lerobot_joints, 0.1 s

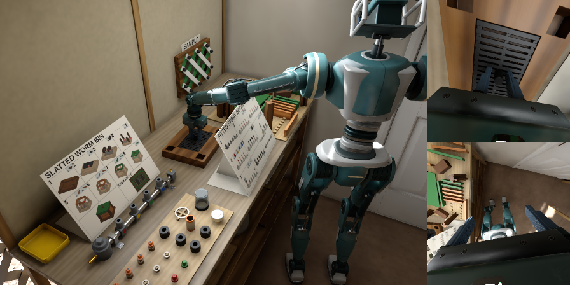R joints 143 25 -112 88 -43 97 -123, 404 -103 1332, 0 0 -100, 0 -100 0, 110. L joints 92 119 -119 78 -85 63 -62, 101 705 906, 0 0 -100, -34 -94 0, 32. Torso joints 487. Base. Camera -1196 510 1835, 80 7 -59, 7 -100 -1
{"right_j1.pos": 143.3, "right_j2.pos": 24.8, "right_j3.pos": -111.5, "right_j4.pos": 87.7, "right_j5.pos": -43.2, "right_j6.pos": 97.0, "right_j7.pos": -123.5, "right_grip.pos": 100, "left_j1.pos": 91.6, "left_j2.pos": 118.8, "left_j3.pos": -118.9, "left_j4.pos": 77.7, "left_j5.pos": -84.8, "left_j6.pos": 62.9, "left_j7.pos": -62.0, "left_grip.pos": 29, "t1.pos": 486.9, "forward.pos": 0.0, "left.pos": 0.0, "turn_left.pos": 0.0}

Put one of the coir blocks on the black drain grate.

{"right_j1.pos": 143.3, "right_j2.pos": 24.8, "right_j3.pos": -111.5, "right_j4.pos": 87.7, "right_j5.pos": -43.2, "right_j6.pos": 97.0, "right_j7.pos": -123.5, "right_grip.pos": 100, "left_j1.pos": 91.3, "left_j2.pos": 119.0, "left_j3.pos": -118.4, "left_j4.pos": 78.1, "left_j5.pos": -85.0, "left_j6.pos": 63.0, "left_j7.pos": -61.9, "left_grip.pos": 31, "t1.pos": 487.0, "forward.pos": 0.2, "left.pos": 0.0, "turn_left.pos": 0.0}
